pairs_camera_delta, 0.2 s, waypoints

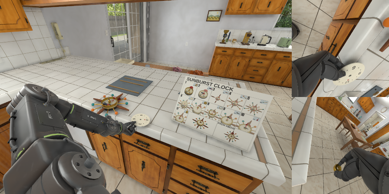R 646 268 438, 0 84 54, 91 -22 34, 8, tips 12 26 104, 12 55 106, 5 38 53, -9 36 47, -18 35 42. L -70 162 749, 69 -36 63, 3 -85 -52, 0, tips 13 -34 104, 20 -44 106, 5 -44 105, -8 -33 51, -17 -32 46. Base. Head 48 33. Camera 570, 0 -84 -54

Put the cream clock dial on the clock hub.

R: position x=+0 y=+0 z=+0 grip=-8 thumb thumb_x=+1 thumb_y=+15 thumb_z=-5 index index_x=+3 index_y=-17 index_z=-5 middle middle_x=+0 middle_y=+0 middle_z=+0 ring ring_x=+0 ring_y=-1 ring_z=+0 little little_x=+0 little_y=+0 little_z=+0 | L: position x=+0 y=-1 z=+0 rotation rx=+0.2 ry=+0.0 rz=+0.1 thumb thumb_x=+2 thumb_y=-18 thumb_z=-7 index index_x=-3 index_y=+10 index_z=-4 middle middle_x=-1 middle_y=+9 middle_z=-5 ring ring_x=+0 ring_y=+0 ring_z=+0 little little_x=+0 little_y=+0 little_z=+0 | base forward=+0 left=+0 turn_left=+0.0 | head pan=-0.1 tilt=+0.0
